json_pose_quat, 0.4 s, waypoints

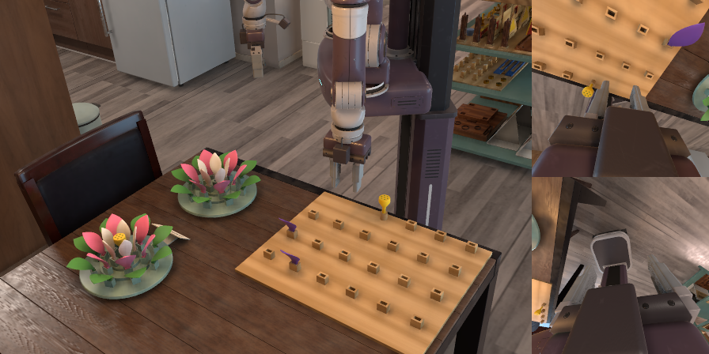R 322 -137 212, 0 0 -100, 0 -100 0, 94. L 118 393 133, 1 -1 -100, 90 -44 2, 40. Base. Camera 239 1498 872, 5 -84 -54, -100 -1 -7
{"right": {"position": [0.322, -0.137, 0.212], "rotation": [0.000, 1.000, 0.000, -0.002], "gripper": 0.094}, "left": {"position": [0.118, 0.393, 0.133], "rotation": [0.009, 0.849, 0.529, 0.002], "gripper": 0.040}, "base": [0.000, 0.000, 0.000]}

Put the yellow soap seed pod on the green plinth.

{"right": {"position": [0.323, -0.137, 0.212], "rotation": [0.000, 1.000, 0.000, 0.000]}, "left": {"position": [0.030, 0.370, 0.117], "rotation": [0.006, 0.897, 0.442, 0.000]}}
